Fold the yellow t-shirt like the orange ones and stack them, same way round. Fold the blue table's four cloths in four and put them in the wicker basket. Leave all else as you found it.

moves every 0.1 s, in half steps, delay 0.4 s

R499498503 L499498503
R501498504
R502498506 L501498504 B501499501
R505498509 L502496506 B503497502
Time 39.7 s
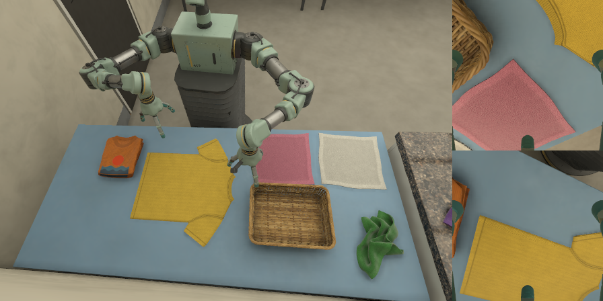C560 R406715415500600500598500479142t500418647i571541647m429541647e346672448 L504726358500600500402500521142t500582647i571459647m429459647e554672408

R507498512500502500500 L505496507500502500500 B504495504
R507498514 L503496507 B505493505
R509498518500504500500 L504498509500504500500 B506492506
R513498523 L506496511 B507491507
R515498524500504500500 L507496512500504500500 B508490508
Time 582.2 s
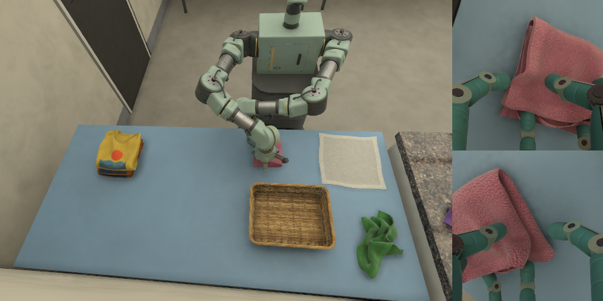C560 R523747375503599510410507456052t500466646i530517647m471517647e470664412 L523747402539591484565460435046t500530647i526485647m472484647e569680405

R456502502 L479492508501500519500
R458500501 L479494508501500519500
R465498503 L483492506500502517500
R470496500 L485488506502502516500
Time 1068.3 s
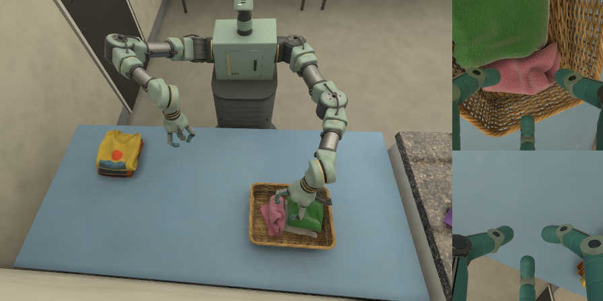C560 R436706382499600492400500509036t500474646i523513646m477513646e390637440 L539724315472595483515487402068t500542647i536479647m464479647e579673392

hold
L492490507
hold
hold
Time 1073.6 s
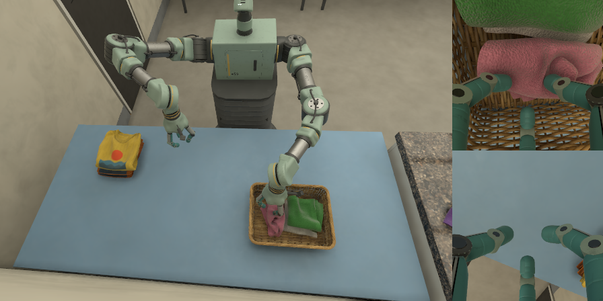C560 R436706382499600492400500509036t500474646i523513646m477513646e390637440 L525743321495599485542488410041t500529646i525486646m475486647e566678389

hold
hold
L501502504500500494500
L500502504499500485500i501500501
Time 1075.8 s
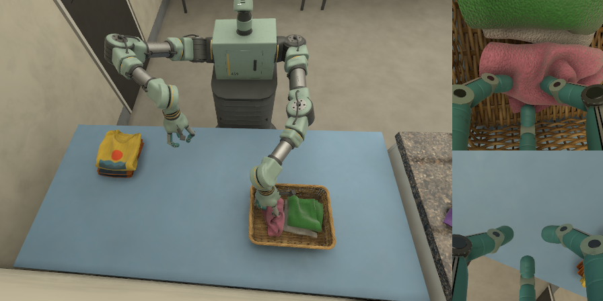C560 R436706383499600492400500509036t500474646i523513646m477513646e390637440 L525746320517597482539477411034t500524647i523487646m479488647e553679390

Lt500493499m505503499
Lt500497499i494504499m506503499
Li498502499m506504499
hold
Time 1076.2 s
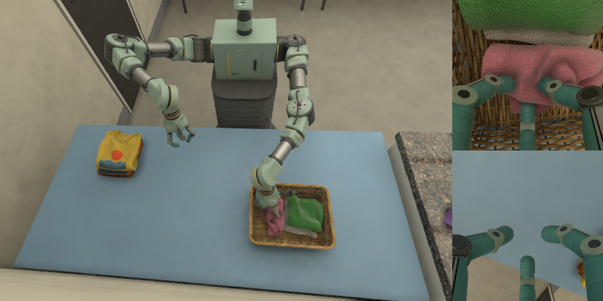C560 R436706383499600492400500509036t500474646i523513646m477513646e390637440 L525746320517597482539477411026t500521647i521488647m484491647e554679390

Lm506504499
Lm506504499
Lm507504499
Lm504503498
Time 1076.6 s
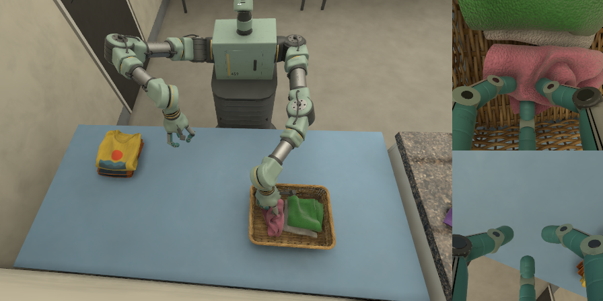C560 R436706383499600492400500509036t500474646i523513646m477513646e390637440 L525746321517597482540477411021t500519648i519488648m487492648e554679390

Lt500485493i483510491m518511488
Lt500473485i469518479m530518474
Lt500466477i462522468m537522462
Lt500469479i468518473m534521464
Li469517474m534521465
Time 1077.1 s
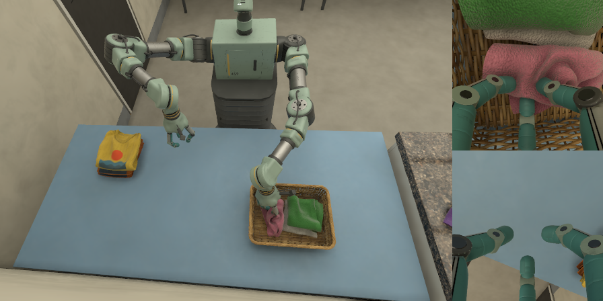C560 R436706383499600492400500509036t500474646i523513646m477513646e390637440 L525746321517597482540477411020t500519648i520488647m490494649e553679390

hold
Lt500471480
L504502505
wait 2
L505502502
hold
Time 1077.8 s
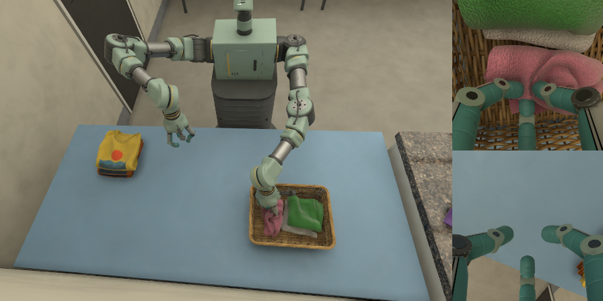C560 R436706383499600492400500509036t500474646i523513646m477513646e390637440 L525746320517597482540477411007t500514645i512494643m495496645e554679389

L506504504
hold
hold
hold
hold
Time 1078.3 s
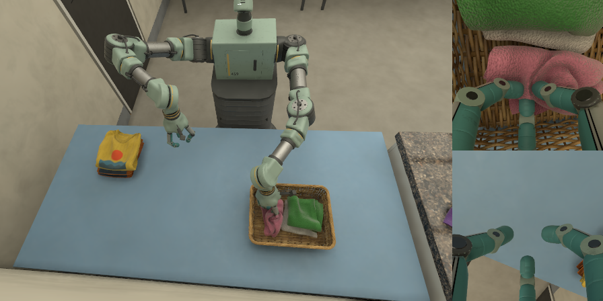C560 R436706383499600492400500509036t500474646i523513646m477513646e390637440 L525746320517597482540477411007t500514645i512494643m495496645e554679389

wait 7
L505496502501500504500
L508490504502502510500
L510480503504502516500
L511474502503502520500
L511468502502502523500
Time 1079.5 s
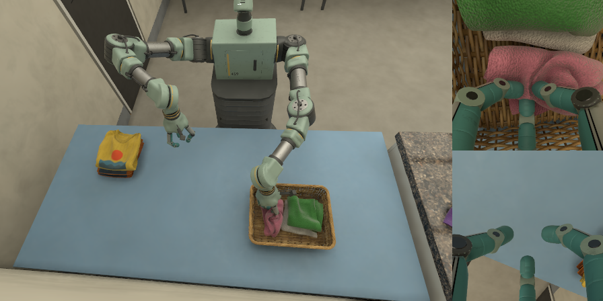C560 R436706383499600492400500509036t500474646i523513646m477513646e390637440 L525747320517597482539477411007t500514645i512494643m495496645e554679389

L511464502504502526500
L513460501502502529500
L515456499505502530500
L516456498504502528500
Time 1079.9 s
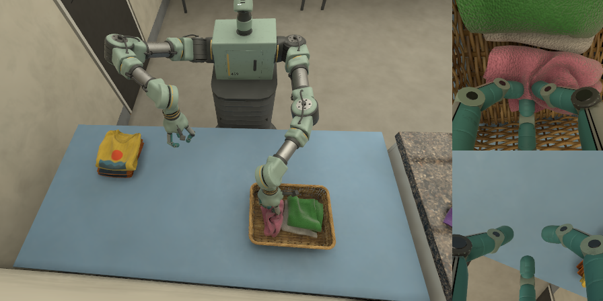C560 R436706382499600492400500509036t500474646i523513646m477513646e390637440 L526744320511598484540481410006t500514645i511494643m495496645e558678389

L516458498504502528500m534521466
L516462498504502526500
L515464499504502526500
L515468499502502523500
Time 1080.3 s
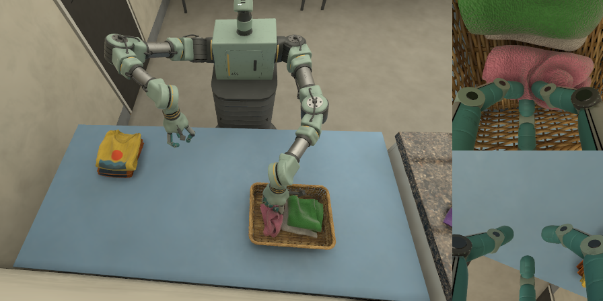C560 R436706382499600492400500509036t500474646i523513646m477513646e390637440 L527739320496599485541488410006t500514645i511494643m495496645e566676390

L511474502503500518500
L508482504
L506490504500500506500m534521465
L501494504
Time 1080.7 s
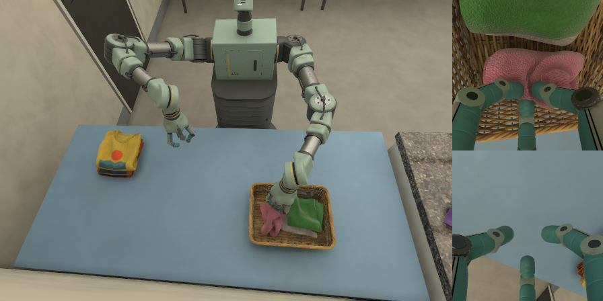C560 R436706382499600492400500509036t500474646i523513646m477513646e390637440 L529733319481597488541497409006t500513645i511494643m495496646e571675390

Lt500472481
hold
hold
hold
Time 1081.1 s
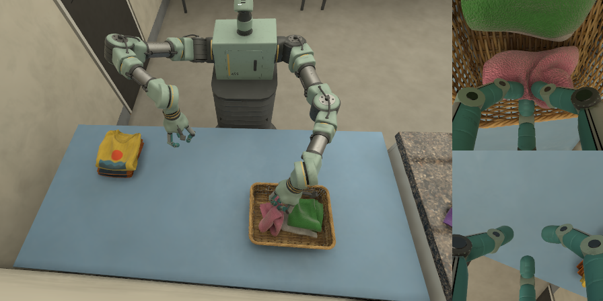C560 R436706382499600492400500509036t500474646i523513646m477513646e390637440 L530730319474596489541501409006t500513645i511494643m495495646e574675390

L506498504501500502500
L512500504501500504500
L520502501500500506500
L526504501501500508500
L530506500500500511500
L530506500500500511500
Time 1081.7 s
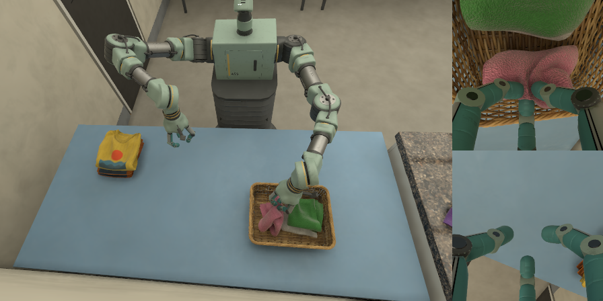C560 R436706382499600492400500509036t500474646i523513646m477513646e390637440 L530730319473596489541501409006t500513645i511494643m495495646e574675390

L530508500500500511500
L530510500499502509500
L530512500
L526516501500504504500
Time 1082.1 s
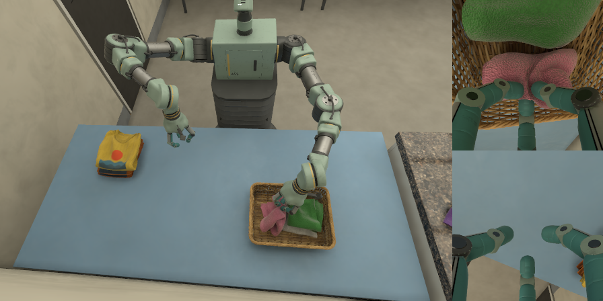C560 R436706382499600492400500509036t500474646i523513646m477513646e390637440 L534731318468594490541504409006t500513645i511494643m495495646e577676391

L524516502499504503500
L520516503499504503500
L518514502
L516512503499502503500
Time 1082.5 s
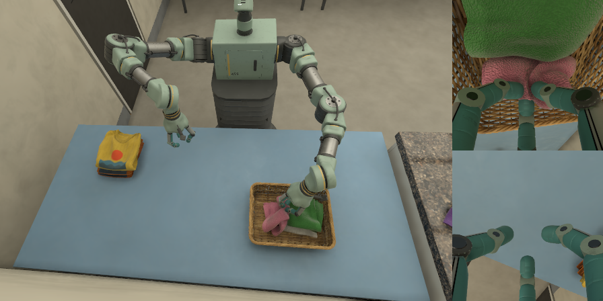C560 R436706382499600492400500509036t500474646i523513646m477513646e390637440 L538733317464593490540505409006t500513645i511493643m495495646e580679391

hold
hold
hold
hold
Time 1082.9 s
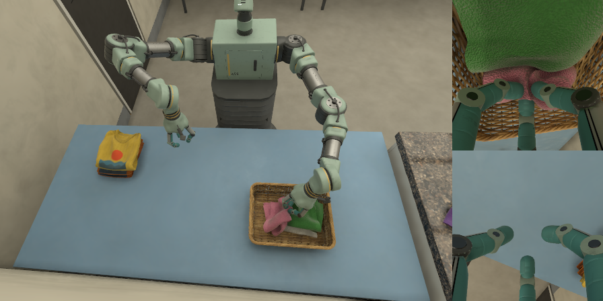C560 R436706382499600492400500509036t500474646i523513646m477513646e390637440 L541736317463592490538506408006t500513645i511493643m495495646e581681392

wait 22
L506498504499502503500
L510498505500504504500
L518498504498506507500
L523498504497506510500
L525500504496506508500
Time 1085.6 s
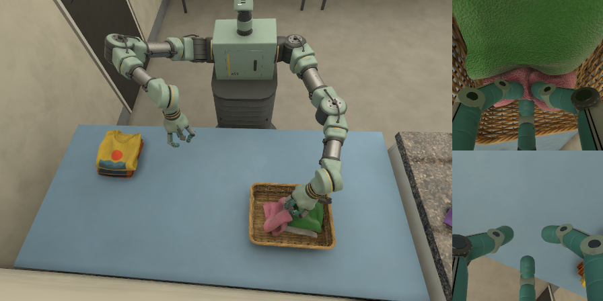C560 R436706382499600492400500509036t500474646i523513646m477513646e390637440 L542737317462592490538506408006t500513645i511493643m495495646e581681392

L527504503496506506500
L523506504496506501500
L520506503497506499500
L513504506
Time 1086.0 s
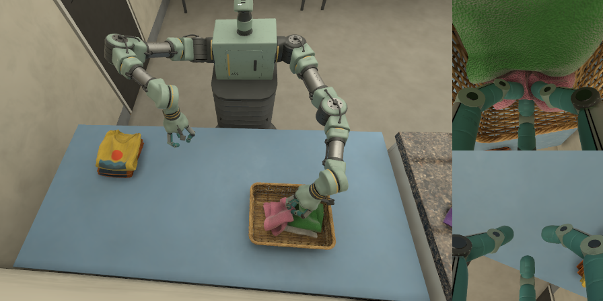C560 R436706382499600492400500509036t500474646i523513646m477513646e390637440 L544737316458590491535506406006t500513645i511493643m495495646e582682392

hold
hold
hold
hold
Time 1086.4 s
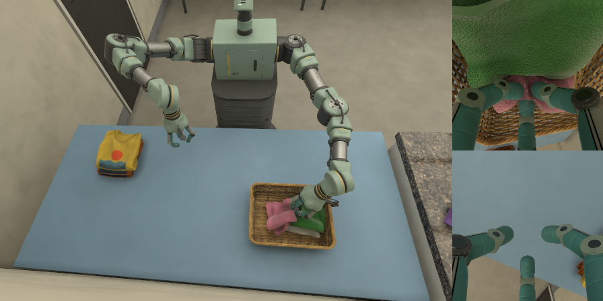C560 R436706382499600492400500509036t500474646i523513646m477513646e390637440 L548738316457590490531505405006t500513645i510493643m494495646e584683392

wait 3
L500494504499500496500
L500492504500500489500t500479487i477514483m526517475
L498488505500500483500t500498496i496503496m504504492
L498486505500498477500t500515501i513493503m483491500
L498486505500498477500t500519502i518490504m478488501
L498488507499498479500t500519502i520489504m476487502
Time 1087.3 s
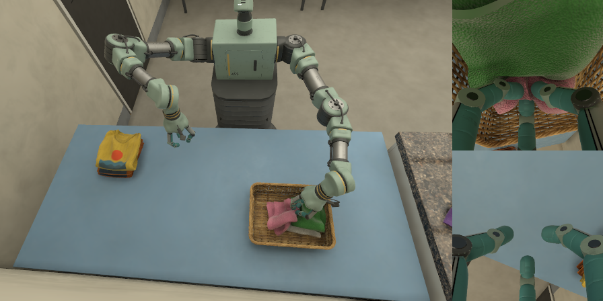C560 R436706382499600492400500509036t500474646i523513646m477513646e390637440 L549738316457590491531505405006t500513645i510493643m494495646e583683392

L500490506500500487500t500509501i511494502m487493502
Lt500502500i503498500m496498500
Lt500498500i499501500m501501500
L502496506
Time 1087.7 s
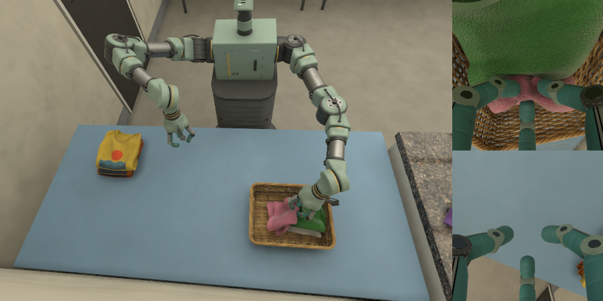C560 R436706382499600492400500509036t500474646i523513646m477513646e390637440 L549737316467594490532501405028t500525645i519489645m484490645e581680392

L504496505
hold
L504496505
L504496505
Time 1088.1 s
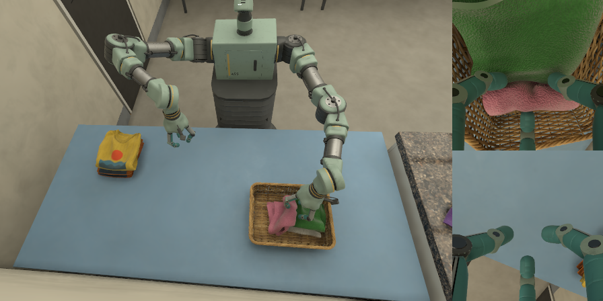C560 R436706382499600492400500509036t500474646i523513646m477513646e390637440 L549736316473596490532499405050t500533646i528483646m471483646e580679391

hold
L504496505
L504496505
hold
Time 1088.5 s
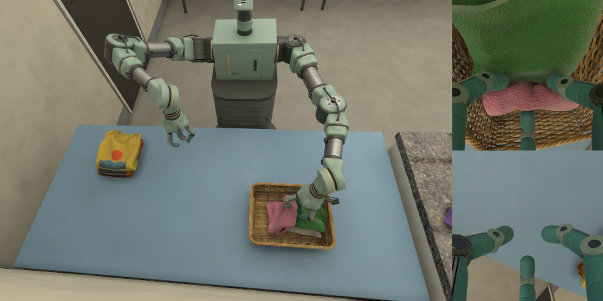C560 R436706382499600492400500509036t500474646i523513646m477513646e390637440 L549736316472596490532499405048t500532646i528484646m472484646e580679391

L504496505
hold
L502496506
hold
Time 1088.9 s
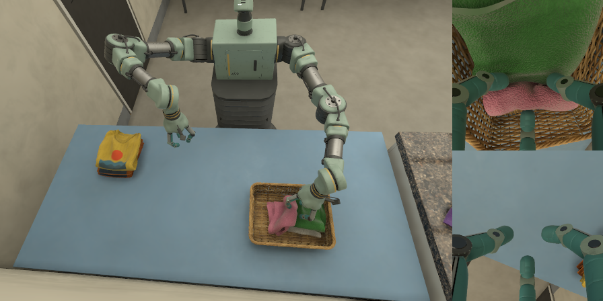C560 R436706382499600492400500509036t500474646i523513646m477513646e390637440 L550736316472596490532499405048t500532646i528484646m472484646e580679391

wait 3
L498488505500498496500t500495500i496502500m504502500
L493480505500496494500
L487470505498496490500i496502500
L482468504498494488500t500495500i496502500m504502500
L478472504497494486500i496502500
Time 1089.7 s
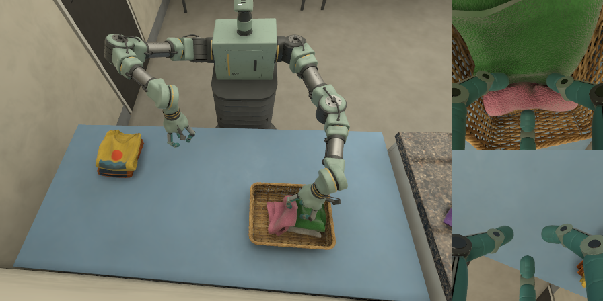C560 R436706382499600492400500509036t500474646i523513646m477513646e390637440 L550735316472596490532499405048t500532646i528484646m472484646e580678391

L474480504496492484500t500496500i496502500m504502500
L469488503496492482500t500496500i496503500m504502500
L467494502495492481500t500496500i496503500m504502500
L463498503495492481500t500496500i496503500m504502500
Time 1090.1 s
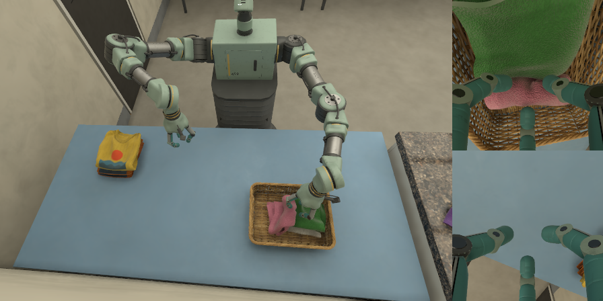C560 R436706382499600492400500509036t500474646i523513646m477513646e390637440 L549732316477597489534498406039t500527646i524486646m476486646e579676391

L463500503496492482500t500496500i496502500m504502500
L463502503496492482500t500496500i496502500m504502500
L465504503496492484500t500496500i496502500m504502500
L469506503497494486500t500496500i496502500m504503500
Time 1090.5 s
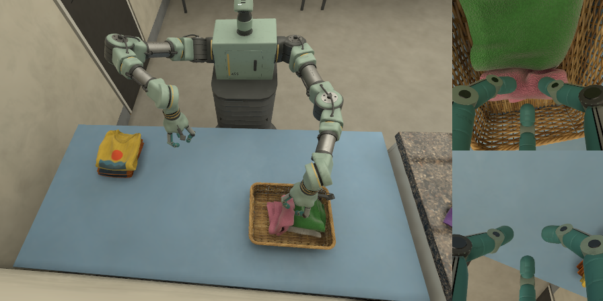C560 R436706382499600492400500509036t500474646i523513646m477513646e390637440 L544730315486598486537492408028t500521646i519489647m480488646e575673391

L474506504498494488500t500496500i496502500m504503500
Lt500496500i496503500m504503500
Lt500496500i496503500m504502500
Lt500499500i499501500m501500500
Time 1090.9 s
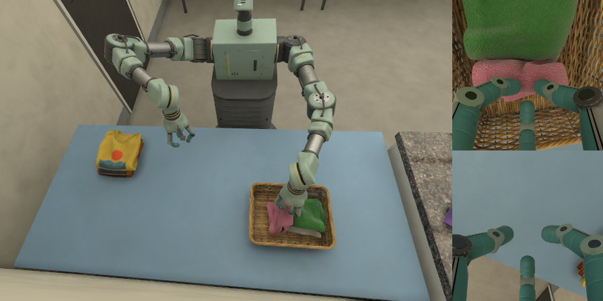C560 R436706382499600492400500509036t500474646i523513646m477513646e390637440 L539731315497599484540486409018t500516646i515492647m485491646e569672390

Lt500492496i489506494m510506494
Lt500499500i499500500m502501500
Lt500493497i490505495m509505495
Lt500494497i491505495m508505496
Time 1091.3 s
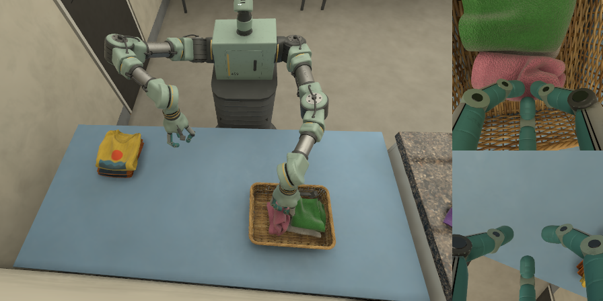C560 R436706382499600492400500509036t500474646i523513646m477513646e390637440 L535732315502598483542483411009t500512646i511494647m488493647e564672390

Lt500501501i501499501m499499501
L501504504t500500501i499501499m501500500
L501514504t500499500i498501499
L500526504t500500501i501499501m499500501
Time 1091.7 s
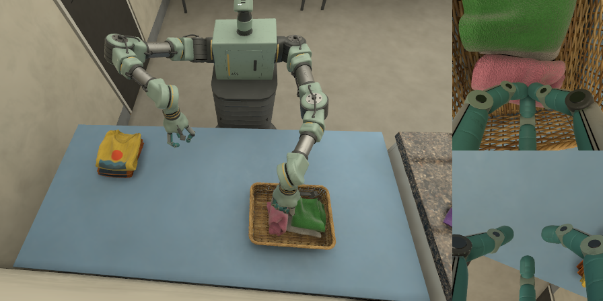C560 R436706382499600492400500509036t500474646i523513646m477513646e390637440 L535732315503598483542483411000t500509646i507496646m493496645e564672390

L500534504t500501500
L498538505
L500542504
L500544506
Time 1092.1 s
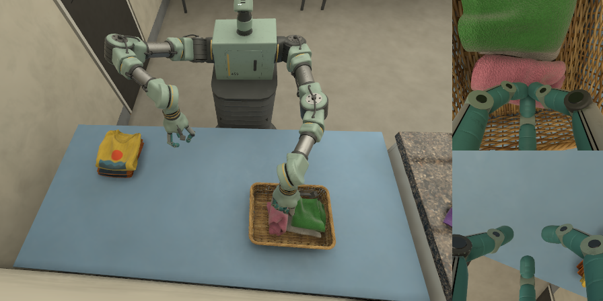C560 R436706383499600492400500509036t500474646i523513646m477513646e390637440 L535732315502598483542483411001t500509646i507496646m493496646e564673390

L500542504499502503500
L500538504
L501532504
L502522506
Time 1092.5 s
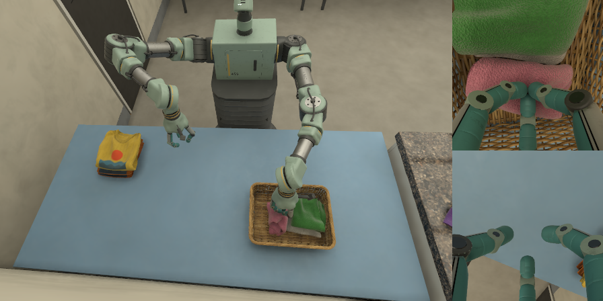C560 R436706382499600492400500509036t500474646i523513646m477513646e390637440 L535739315502598483542483411003t500510646i508495647m491496647e564676389

L502512506m500499500
hold
hold
hold
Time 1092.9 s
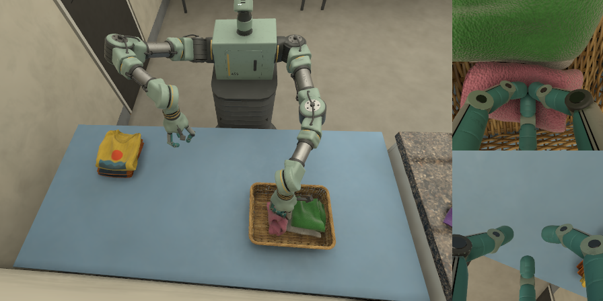C560 R436706382499600492400500509036t500474646i523513646m477513646e390637440 L534745315501598482541483410003t500510646i508496647m492496646e564680389

Lm500498501
Li501498500
Lt500499501
hold
Lm499498501
hold
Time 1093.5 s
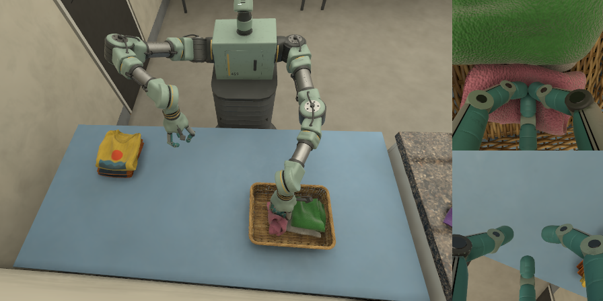C560 R436706383499600492400500509036t500474646i523513646m477513646e390637440 L535746315501598482541483410002t500510646i508496646m492496646e564681389

Lm499497501
L502500506t500500499
Li501498501
Lt500501499
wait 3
Li501498502
hold
hold
L501490504t500507500i507495501m493493501
L501482504t500515501i517489501m484488501
L500472504t500522501i526484500m474483500
L500464506t500521500i527484499m473484499
L502454506501498502500t500511500i522488498m478487498
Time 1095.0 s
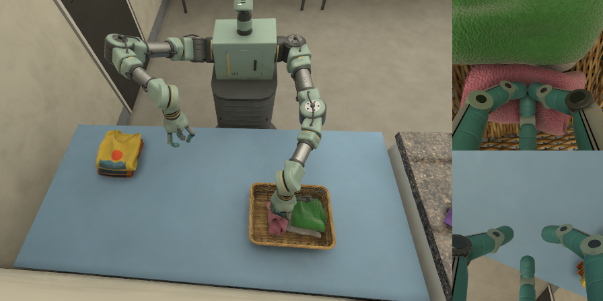C560 R436706383499600492400500509036t500474646i523513646m477513646e390637440 L535746315501598482541483410003t500510646i508495647m492496646e564681389

L504446505502500506500t500502500i507497499m486492498
L508442504502500512500i495504501m501502501
L510442505503502518500i491506501m509507502
L514442503504502522500
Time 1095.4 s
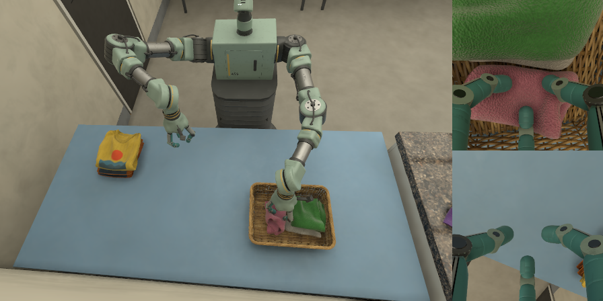C560 R436706382499600492400500509036t500474646i523513646m477513646e390637440 L534743315501598482541483410047t500530647i528483647m473482646e564679389

L515444505504502522500m507505501
L517448506504502522500i498501500m504503500
L517450506503502520500
L517456506503502518500
